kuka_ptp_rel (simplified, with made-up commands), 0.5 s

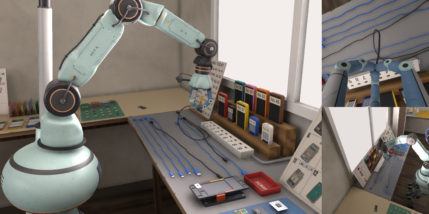R joints 3 28 87 2 67 -39, 493 -17 154, -16 3 -99, 81 58 -11, 1, tips 0 -9 133, 6 5 133, -8 4 130. Torso joints 277. Base. Camera -63 -1049 515, 34 89 -29, 93 -37 -4

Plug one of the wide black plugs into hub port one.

PTP_REL {A1 -9.75, A2 4.79, A3 -6.47, A4 0.01, A5 6.84, A6 -7.16}
GRIP(0.0)
